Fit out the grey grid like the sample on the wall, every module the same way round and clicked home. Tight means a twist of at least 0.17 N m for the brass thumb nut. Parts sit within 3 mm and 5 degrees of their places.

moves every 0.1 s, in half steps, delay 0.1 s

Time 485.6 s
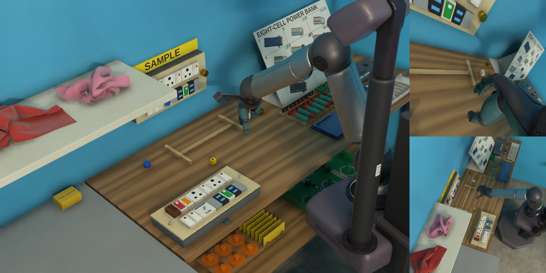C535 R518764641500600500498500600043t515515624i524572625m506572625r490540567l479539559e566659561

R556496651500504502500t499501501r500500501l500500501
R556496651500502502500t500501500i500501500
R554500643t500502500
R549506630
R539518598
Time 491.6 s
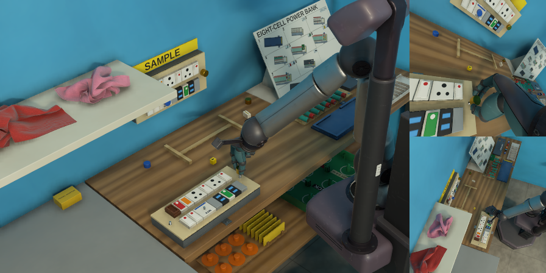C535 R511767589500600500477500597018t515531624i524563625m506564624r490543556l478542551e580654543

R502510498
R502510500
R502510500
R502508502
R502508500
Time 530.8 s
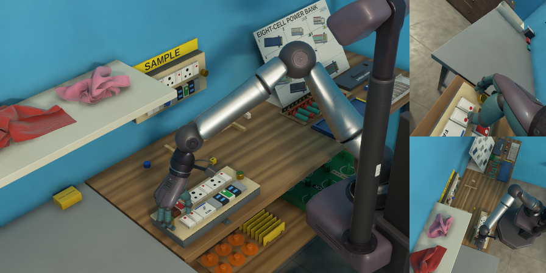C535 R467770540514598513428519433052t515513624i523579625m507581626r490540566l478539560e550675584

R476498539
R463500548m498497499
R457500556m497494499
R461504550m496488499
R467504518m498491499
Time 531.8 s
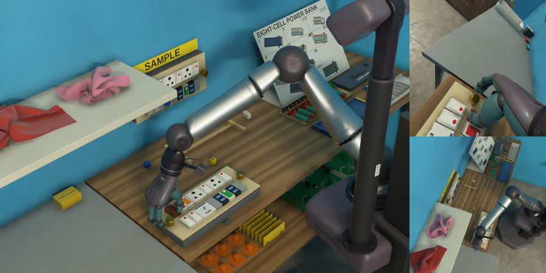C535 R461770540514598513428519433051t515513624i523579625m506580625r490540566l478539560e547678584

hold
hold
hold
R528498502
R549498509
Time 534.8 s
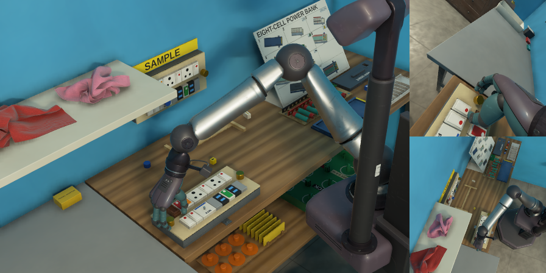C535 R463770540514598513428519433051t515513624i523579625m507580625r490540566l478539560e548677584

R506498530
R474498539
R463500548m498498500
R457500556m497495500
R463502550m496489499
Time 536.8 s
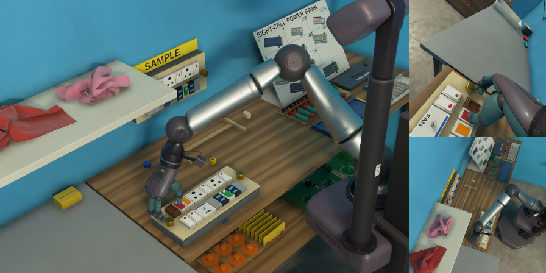C535 R459770549514598513428519433051t515513624i523581625m506577625r490540566l478539560e548679588

R535498434i500499500
R562498459i500501500m500502500
R567498486i500502500
R541498516
R506498530
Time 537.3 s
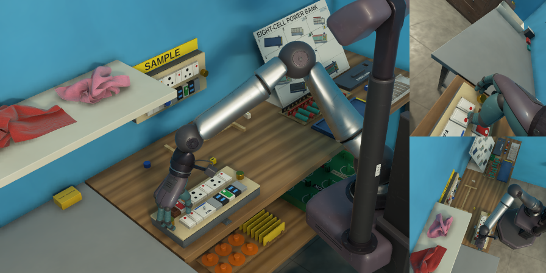C535 R466770540514598513428519433052t515513624i523580625m506580625r490540566l478539560e550675584

R474498539
R461500548m499498500
R457502556m497495500
R463502550m497489499
R467502518i498493500m498492499
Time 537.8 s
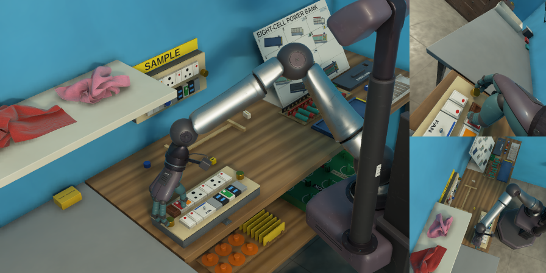C535 R462769547514598512429519432057t515513624i526589625m507582625r490540566l478539560e549678588

R477502475i498489500m500499500
R505500438i500496500
R535498434i500500501m501502500
R562498457i500501500
R567498488i500501500m500501500
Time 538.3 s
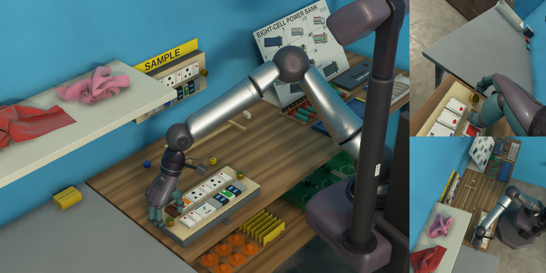C535 R460770542514598513428519433051t515513624i524579625m506579625r490540566l478539560e547678585

R541498516
R506498530
R476498539
R463500548
R457500556m497494500
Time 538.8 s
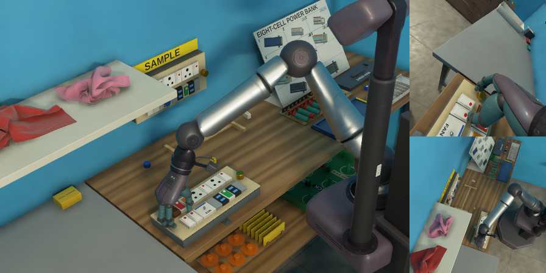C535 R466769543514598513429519432056t515513624i523580625m509588626r490540566l478539560e551675586

R463502550m497488500
R465502520m498490499
R475502475i497489500m500498500
R505500440m500502500
R530498432i500499500m501503500
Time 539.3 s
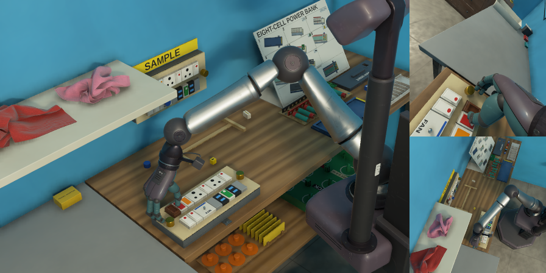C535 R458770547514598513428519433051t515513624i523580625m506578625r490540566l478539560e547680587

R536498454
Ri500501500
R508498496i500501500
hold
hold
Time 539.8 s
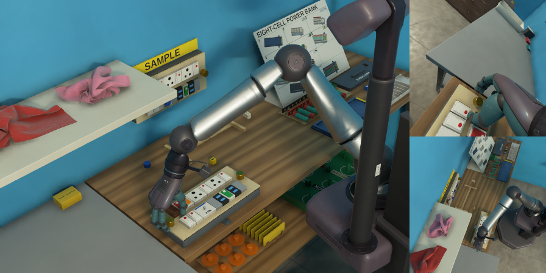C535 R463770539514598513428519433052t515513624i523580625m506580625r490540566l478539560e548677583

hold
R502492498t500506500i500494500m500494500
R502486500t500512500i500488500m500488500
R498486502496500506500t500512500i500489500m500488500
R496490506491500511500t500503500i500499500m500499500
R494496508487500515500t501507499i500497499m500498499r500501498l501500498
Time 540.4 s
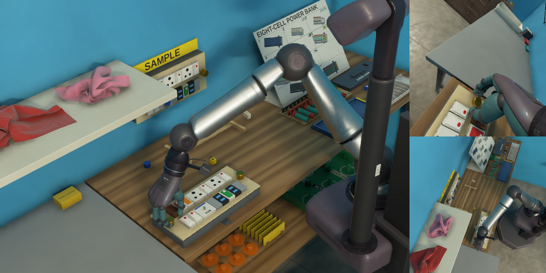C535 R462768539512598512428517433030t515524624i523569625m506569625r490540566l478539560e548676583

R493502510485500515500t500499500i500499500m500499500r500501500l501500500
R492504508485500515500t500504499i500495499m500495499r500500499l500500499
R492506508487500515500t500500501i500499501m500498501r500500501l500500501
R496506506491500511500t500503500i500499500m500499500
R500508504t500499501r500500501
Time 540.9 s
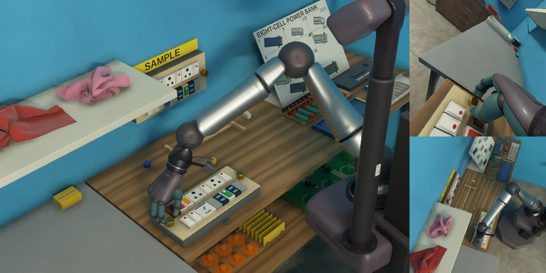C535 R460769541502600501427502432025t515527624i523567625m506567625r490540565l479539559e551679591

R502512500
R502514498
R502512500i500501500
R502508500
R504504500
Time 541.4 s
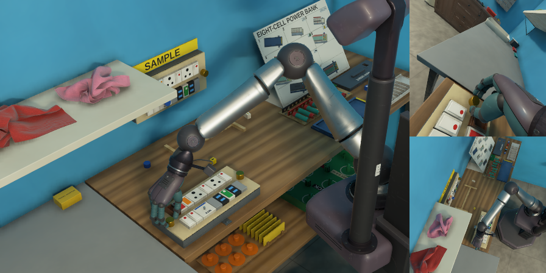C535 R459772541500600500427500432026t515526625i523567625m506567625r490540566l479539560e550681593

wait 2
R502498500
hold
Rt500506500i500495501m500496501
Ri500491501
Rt500506500i500495500m500495500
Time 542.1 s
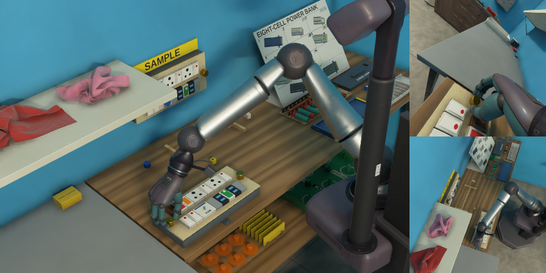C535 R459772541500600500427500432022t515528625i524565626m506565626r490540566l479539560e550681593

Rt500502499i500497499m500498499
Rt501516495i499491497m500493497r500500499l500500499
Rt503529489i498485495m499487494r500500497l500500497
R502498500500506500500t504538483i497480492m499483492l501500497
R502498498500532500500t504534485i497482493m499485493r500500497
R502500496502564500500t503526490i497486495m499488495r500500497l501501497
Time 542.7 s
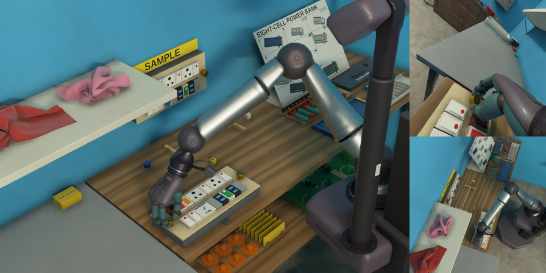C535 R459772541501600500425500433016t515531624i525562626m506562625r490540563l479539557e550681593

R504500496502584500500i496486495
R502498498500590502500t506531487i496485494m499486494r500500497l500500498e517426331
R502498500500588502500t509533485i496484494m500484493r500501497l500500498e515448331
R500496502500586502500t511534484i496484493m500484492l500500498e513468339
R500496502500586502500r500501498l500501498e510486345
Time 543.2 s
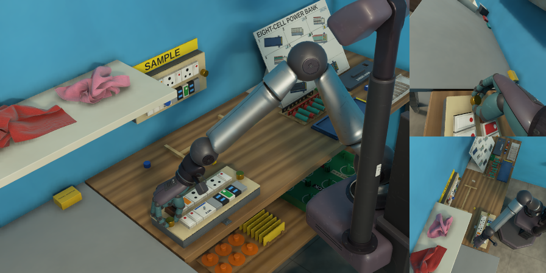C535 R460773541501600500401501488014t510532624i525560625m506563625r490541559l479540553e553666565

R500496502502586502500t512533485r500501498
R500494502502588502500t513532486l500501499
R500494502502592502500
R500494504502586502500t515531486r499501499l500501499
R502494504502558502500
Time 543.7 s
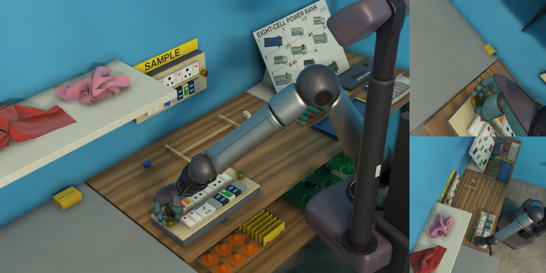C535 R459773540501600499414501552013t507533623i525560625m506564625r490542557l478541551e555666534

R502494504502528502500t519530487i496485494
hold
Rt522530487m499482491r500501500
hold
Rt515520493i497490496m500488495
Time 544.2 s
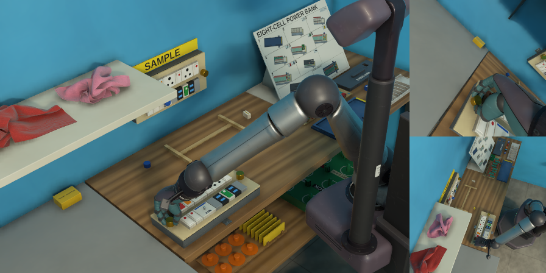C535 R459773540500600500425500566013t507533623i525559625m506564625r490543556l478542551e554668527

Rt498506498i499498499m501497499r500499500
Rt484496500i501502500m501501500
Rt486495500i501504500m500503500
Rt490495499i500506500m500504499r500500501l500500501
Rt500496499i499506500r500499504l500499504
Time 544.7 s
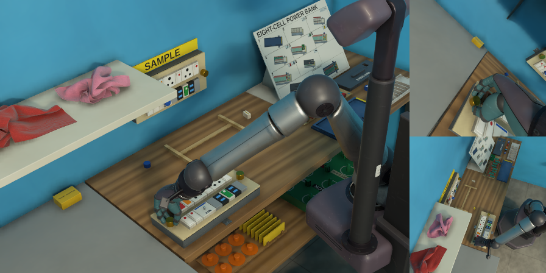C535 R459772541500600500426500567020t510529624i526561625m506566626r490542556l478542551e554668527

Rt504497501i498505501m500500499l501497504
Rt506499501i498502501m500498500r500499507l500499504
R502498500t505500501i499500500r500499505l500500503
R502492500r500499505l500500503
R502488500500488500500r500500502
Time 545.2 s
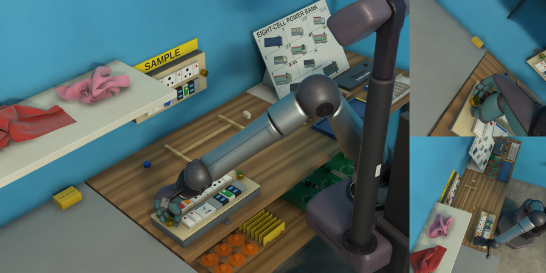C535 R459772541500600500425500567026t514526624i524567625m506567625r490540564l478540557e554668527

R502488500500452500500l501500502
R502490502500418500500t501500500
R502494502500404500500l501500501
R502494502500408500500
R502496500498412500500l500499501e493496639
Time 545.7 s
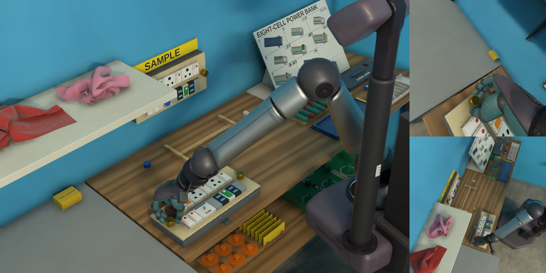C535 R460771541501600501406501533026t515526624i524567625m506567625r490540566l479540559e556664539

R502496500498416500500
R500496500498416502500e488526653
R500496500498412502500
R500496500498402500500
R500494502496406500500
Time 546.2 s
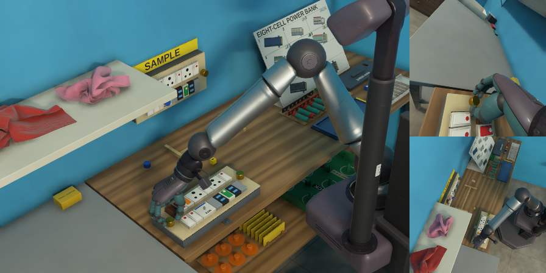C535 R460771541501600502407502462026t515526624i524567625m506567625r490540566l479539560e554667570

R500498502496436502500
R502504502
R504508498
R502506498t500505500i500496500m500495500
R502504500
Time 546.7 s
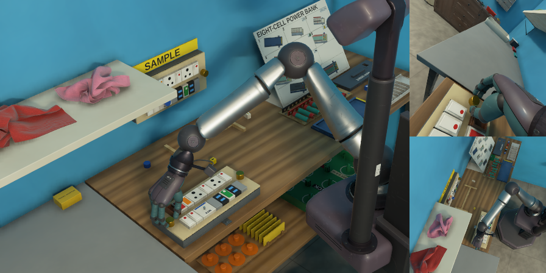C535 R459772541500600501427500432026t515526624i524567625m506567625r490540566l479539560e551679592

Rt500505500i500496500m500495500
Rt500502499i500499500m500499499
Rt501516495i499493498m500493497r500500499l500501498
Rt503529488i498486495m499486493r500500497l501500497
R502500498500510500500t504536484i497483493m499483492l501500497
R502500498500542500500t504534484r500500497l501501497
R502502498500572500500i497483494r500500497l501501498
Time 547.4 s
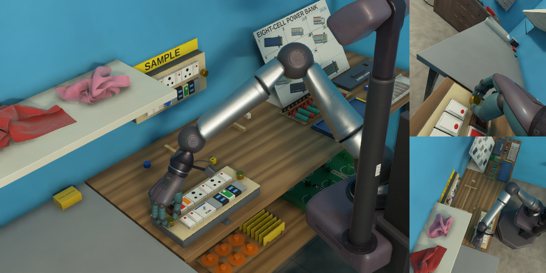C535 R459772541500600500426500433016t515531624i524563625m505562624r490540563l479539557e550680592

R502500498502588500500t506534484i497484494l500500498
R502500500502588502500m500483492r500500497l500500498
R502498502500586502500e515456327
R502498502500584502500t515534485r500501497l500501498e511476341
R500496504500578502500t517534485i497487495m498480491l500501498e509492365
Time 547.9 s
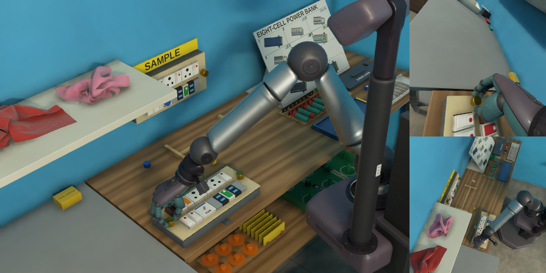C535 R460772540501600500401501485014t506533622i524559624m507564625r490540559l479540554e554665561

R500496506502554502500t520533485m498479490
Rt521533485r500501499l500501499
hold
Rt521533485i496485494r499501499l500501499
Rt521532485r499501499
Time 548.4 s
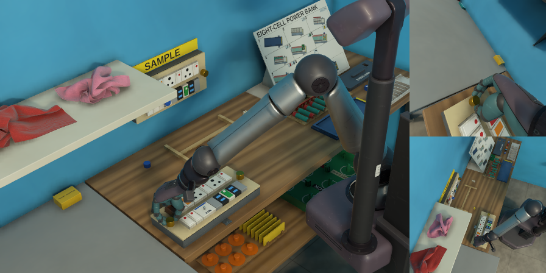C535 R459772541500600500402500520013t506534622i525560624m511562625r490541557l478541552e555664543

Rt516523491i497489496m495485493
Rt505507499i499497499m498496499r501500500
Rt499499500i500501500m501501500l500500501
Rt500497500i500503500m502503500
Rt501496500i500504500m502504500
hold
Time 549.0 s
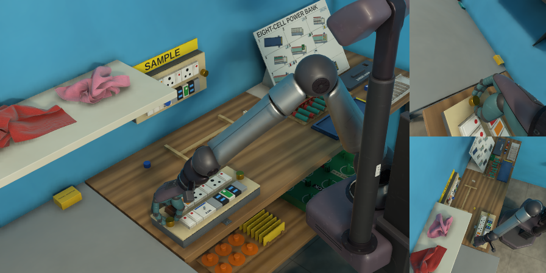C535 R459772541500600500402500521019t506530623i526563625m512565625r491542556l478542552e555664543

Ri500501500m500502500
Rt500498500m500501499
Ri500499500
R502496500t500497500
R502490500t503489500i500506500m499506500r500498502l500499501
R502468504500502500500t507488501i499508500m497506500r499498506l501497503
R499450516500508502500t509489502m497504501l501499503
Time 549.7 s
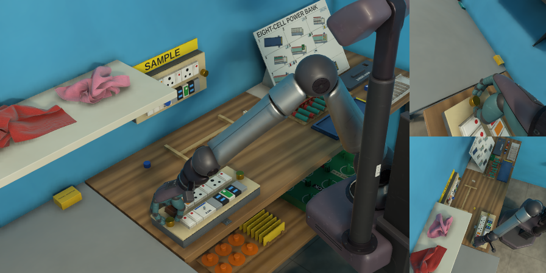C535 R459772541500600501402500521026t507527622i526566625m512569625r491541557l478542552e556664543

R489454557500528506500t506496502i498503501m496501501l501498503
R477474601503550510500t502502501r500500502l501498503
R469494632505566510500t500504500m498500500r500500502l501498503
R466502642507576512500r500500502l500500502
R464506646511580511500r500500502
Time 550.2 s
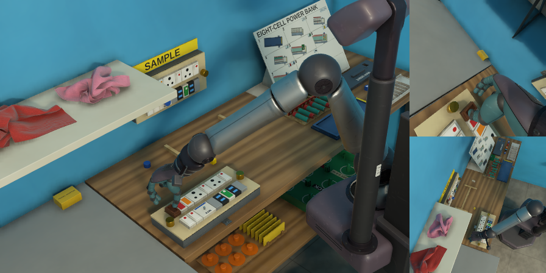C535 R456765552497600501408496539040t515518625i524573626m507573626r490540563l479538557e556664541

R462506646513582511500r500500502l500500501
R460506644515582511500l500500501
R458506644515580509500
R458506642514576507500l500501501
R457506640512570505500
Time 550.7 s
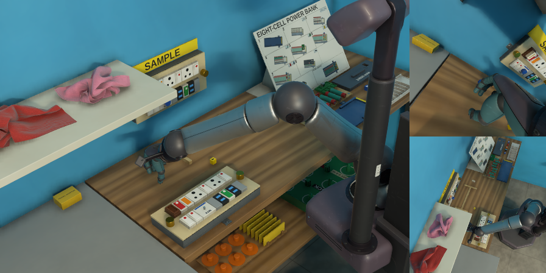C535 R446766588493599514453485587038t515520624i524573626m507573625r490540566l479538559e540678533

R463508626510558503500
R468506612508548502500
R475504585506534502500
R481502563506524502500
R490500535504514502500
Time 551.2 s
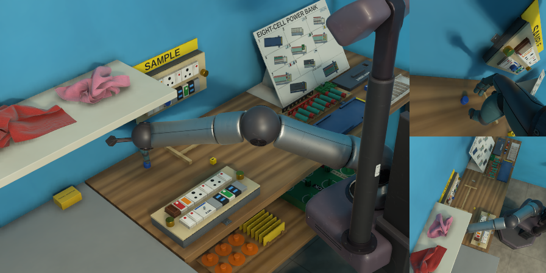C535 R438768616499597523495477597038t515520624i524573626m507573625r490540566l478539560e522700545

hold
hold
hold
R504500500498500500500
R502512502486500501500
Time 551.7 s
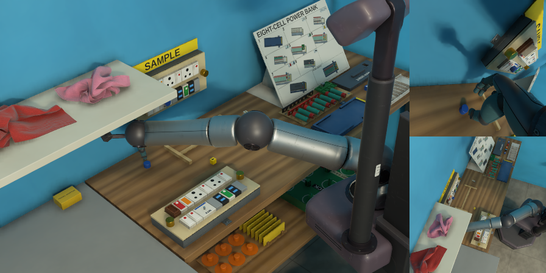C535 R436768620500597524501476597038t515520624i524573626m507573625r490540566l478539560e520705549

R502526504474500499500
R502536506464500500500
R502538506462500500500
R502526504474498501500
R502516502
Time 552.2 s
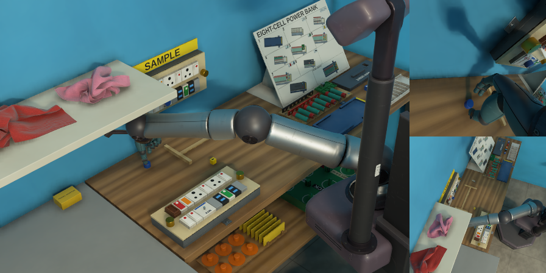C535 R436775620501600503501497600038t515520624i524573626m507573625r490540566l478539560e520706557

R504514498496500502500
R504520498
R502522500
R502520500500500500500i500499500
R502514500t500505499i500496499m500497499
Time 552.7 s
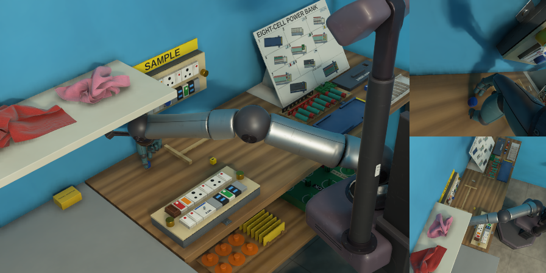C535 R436780620500600500501500600038t515520624i524573626m507573625r490540566l478539560e519708560

Rt500504500i500494500m500495500
R502504498t500511500i500488500m500488500
Rt500510500i500489500m500489500
Rt500509500i500494500m500495500
Rt500500499
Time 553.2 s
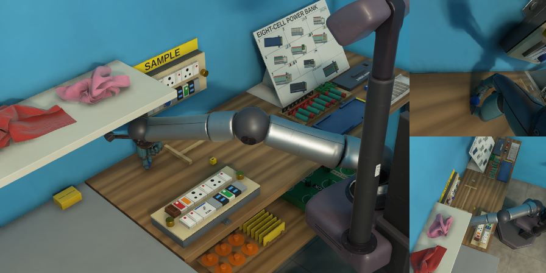C535 R436782620500600500501500600019t515529625i524562626m507562626r490540566l478539560e519709560

R504500500t501505498i499496498m499498498r500500499l500500499
Rt501511496i499493497m499494497r500500497l501500497
Rt502514496i499493497
Ri499493498r500500497l501501497
Rr500500497
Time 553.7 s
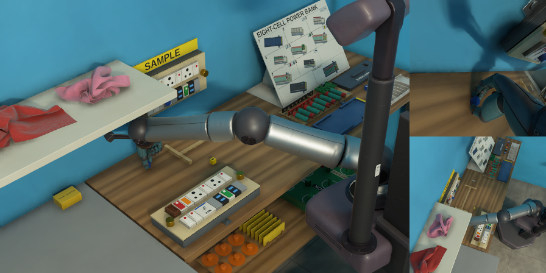C535 R436782620500600500501500600017t515530624i524561625m506562624r490540563l479539557e519709560

R502482498506500500500r500500497l500500498
R502454496514500499500r500500497l500500498
R515432475524502501500
R539428442532506500500i498492498r500501497l500501498
R565442406528512498500
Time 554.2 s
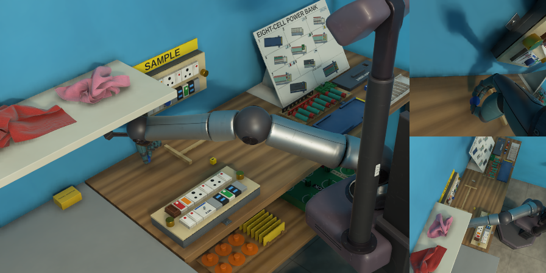C535 R437774619500600509501491600017t515530624i524561625m506562624r490540559l479540554e520706556

R584460385514516499500
R596476379498524500500i499492497r500501499l500501498
R602484378486530501500
R606486380480536503500e560432455
R606486380476540505500r499501499
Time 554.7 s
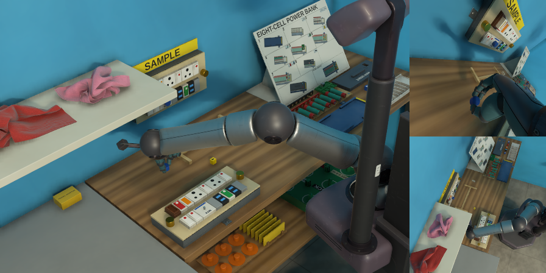C535 R456767594502599514517486598017t515530624i524561625m506562624r490541557l478542551e530690533

R602488376478542505500
R595488371482538503500
R585490371488534501500
R574490378494528500500
R559496397498522500500
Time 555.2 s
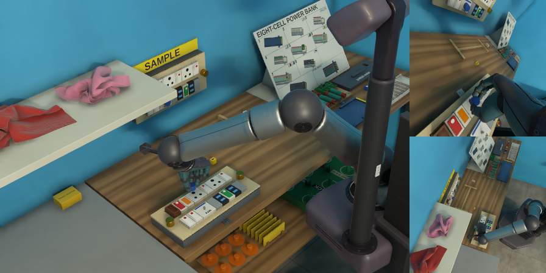C535 R475765569500600501542499591017t515530624i524561625m506562624r490542556l478542551e545676525

R544504420498516498500
R529506448498510498500
R515504475
R508502492500502500500
hold
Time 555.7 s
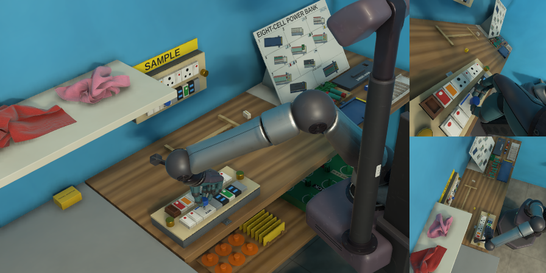C535 R484765553500600500552500585017t515530624i524561625m506562624r490542556l478542551e551674520

R502500500
hold
R500500500
R500504500
R500508500498500500500
R500510500
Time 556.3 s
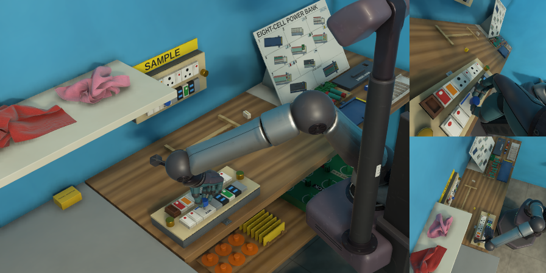C535 R484766553500600500552500585017t515530624i524561625m506562624r490542556l478542551e550674519

R502512502
R502510502
R502510500
R502508500
R502506500
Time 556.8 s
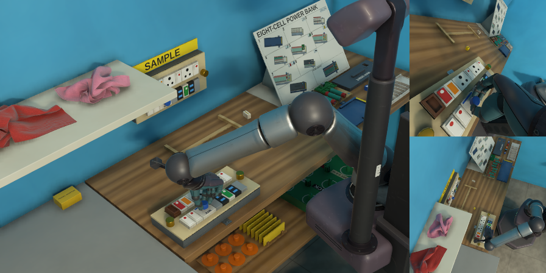C535 R483768553500600500552500585017t515530624i524561625m506562624r490542556l478542551e549675519

hold
hold
R502500500
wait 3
R502502500t501515496i498491497m500495499r500501500
R502504500t501512497i498492498m500496499
